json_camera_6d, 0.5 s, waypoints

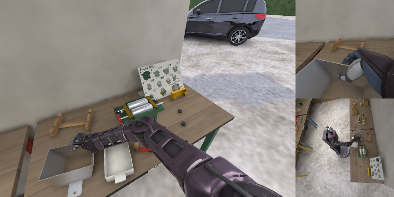R -386 246 639, -69 68 27, -30 -59 75, 26, tips 12 20 104, 17 58 106, 3 59 105, -10 59 102, -23 61 92. Base. Head -29 38. Camera 688, 0 -78 -62
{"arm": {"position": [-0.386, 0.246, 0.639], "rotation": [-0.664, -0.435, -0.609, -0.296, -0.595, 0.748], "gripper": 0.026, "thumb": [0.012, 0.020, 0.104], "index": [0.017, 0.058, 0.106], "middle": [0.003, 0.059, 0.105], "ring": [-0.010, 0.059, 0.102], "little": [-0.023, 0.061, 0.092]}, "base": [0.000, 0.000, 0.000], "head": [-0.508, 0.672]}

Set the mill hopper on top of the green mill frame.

{"arm": {"position": [-0.386, 0.246, 0.639], "rotation": [-0.664, -0.435, -0.609, -0.295, -0.595, 0.748], "gripper": 0.008, "thumb": [0.013, 0.028, 0.104], "index": [0.017, 0.046, 0.106], "middle": [0.003, 0.050, 0.105], "ring": [-0.010, 0.049, 0.102], "little": [-0.023, 0.051, 0.092]}, "base": [0.000, 0.000, 0.000], "head": [-0.508, 0.672]}
